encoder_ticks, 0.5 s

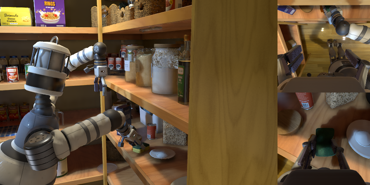R joints 121 -17 62 65 -107 -47 73, 536 189 821, 61 27 -75, 42 -91 1, 43. L joints 170 39 67 86 -45 -111 46, 340 220 1128, 0 0 -100, 0 -100 0, 120. Torso joints 401. Camera 38 -1094 1386, 36 92 -19, 93 -36 -1
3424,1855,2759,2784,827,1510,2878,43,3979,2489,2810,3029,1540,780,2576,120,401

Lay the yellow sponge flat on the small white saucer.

3351,1797,2838,2674,786,1458,2812,43,3979,2489,2810,3027,1540,780,2576,120,401
